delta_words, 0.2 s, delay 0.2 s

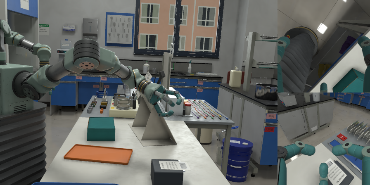R 159 245 1088, 74 38 -56, -67 46 -58, 37, tips 0 -27 133, 23 13 132, -23 13 133. L -569 321 1731, 1 100 2, 36 -3 93, 142, tips 0 82 147, 71 -41 146, -70 -41 146. Base. Camera 1389, 1 17 98, 100 -5 0

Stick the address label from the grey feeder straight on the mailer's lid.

R right 28 down 94 near 3 cw 24 close 2t500501500i500500500m501500500 L down 1 away 1 close 28t500484500i484510500m516510500 B500500500
